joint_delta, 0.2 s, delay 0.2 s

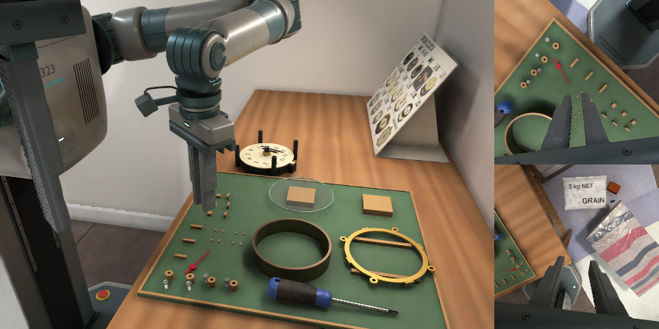R joints 150 71 -116 105 -63 115 -110, 429 -491 347, 0 1 -100, -57 -82 -1, 40. L joints 100 2 -90 110 -80 87 -23, 427 -109 116, -1 0 -100, -77 64 1, 17. Torso joints 619. Base. Camera 626 -665 508, -19 86 -48, 98 21 0

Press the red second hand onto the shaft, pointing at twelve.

R500499500500501499501500 L468416453434455459710500 B500500500
